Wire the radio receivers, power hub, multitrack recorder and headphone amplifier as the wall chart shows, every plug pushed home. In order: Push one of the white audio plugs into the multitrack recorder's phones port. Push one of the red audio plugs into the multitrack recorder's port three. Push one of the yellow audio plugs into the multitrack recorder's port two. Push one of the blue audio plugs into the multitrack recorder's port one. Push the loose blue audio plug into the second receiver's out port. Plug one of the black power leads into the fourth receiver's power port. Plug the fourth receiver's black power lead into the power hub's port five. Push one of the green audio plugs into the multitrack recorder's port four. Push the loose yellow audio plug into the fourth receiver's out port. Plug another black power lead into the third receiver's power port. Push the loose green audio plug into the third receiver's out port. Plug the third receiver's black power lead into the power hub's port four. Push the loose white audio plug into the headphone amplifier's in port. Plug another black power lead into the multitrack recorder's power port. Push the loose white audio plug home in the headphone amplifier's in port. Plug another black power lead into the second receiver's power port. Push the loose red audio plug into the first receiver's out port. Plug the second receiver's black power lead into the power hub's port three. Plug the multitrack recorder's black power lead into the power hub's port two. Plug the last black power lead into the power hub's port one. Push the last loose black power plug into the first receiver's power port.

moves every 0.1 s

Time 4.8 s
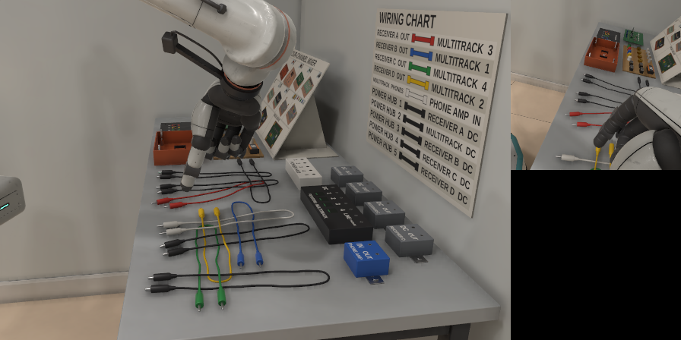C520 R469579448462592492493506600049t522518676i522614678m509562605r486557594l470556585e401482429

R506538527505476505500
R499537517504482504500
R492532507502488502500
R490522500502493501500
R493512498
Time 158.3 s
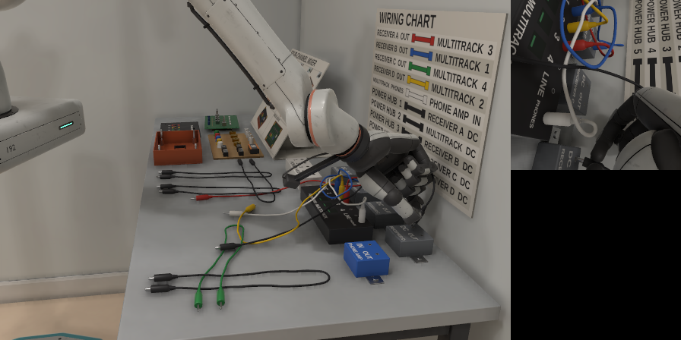C520 R571598442565571471542499591000t524554655i527579657m509565588r485562579l468559572e447475443

R501502500
R501501500
R502501500
hold
R498500500
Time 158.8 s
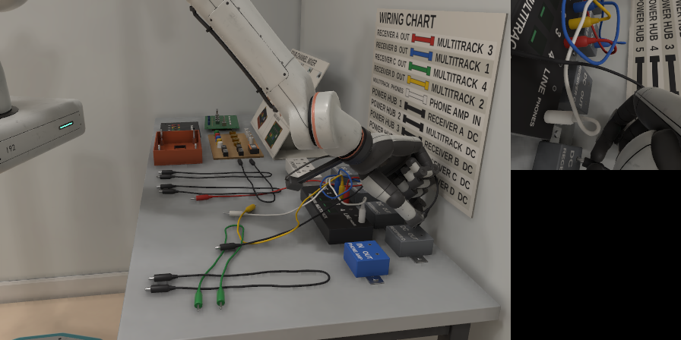C520 R572599442565571471542499591000t524554655i527579657m509565588r485562579l468559572e448477443

R496500499500500500500t502510495i501491495m500499501
hold
hold
R498500500t502511495i502490495
Rt502512494i502489494
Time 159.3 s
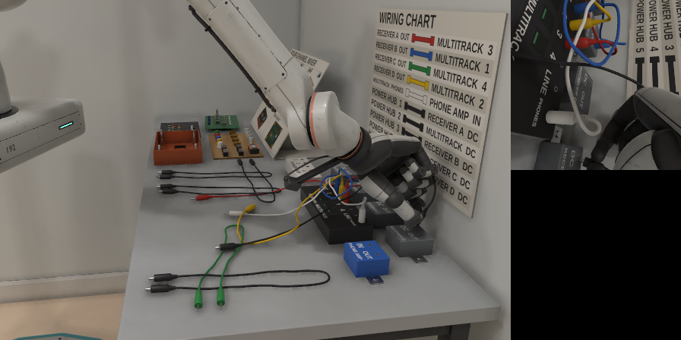C520 R572599442565571471542499591000t524554655i526579658m509564589r485562579l468559572e447477443

Rt503514493i503486492
R497500501t503516492i503485491
R495499501i503484491
R494499501
R494500502t503517491
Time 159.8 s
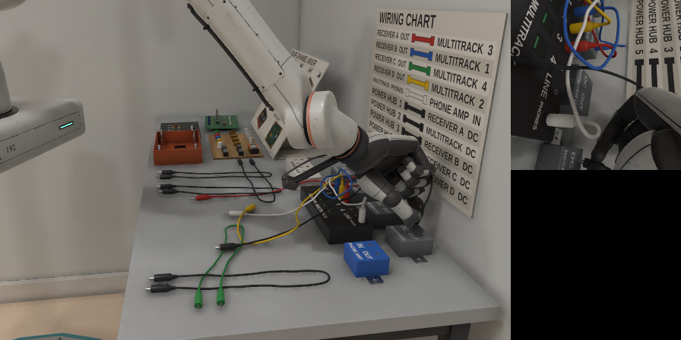C520 R571599443565571471542499591000t523554655i526579658m509564589r485562579l468559572e447476443

R493500502
R493500502
R495502501
R497503500
hold
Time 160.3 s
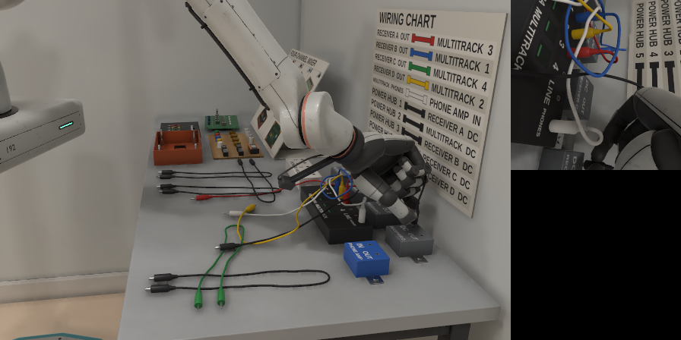C520 R569599444565571471542499591000t522554655i526579658m509564589r485562579l468559572e447475443

hold
hold
hold
hold
hold
R497502499t505524486i505476484m500500501r500499501l501500501
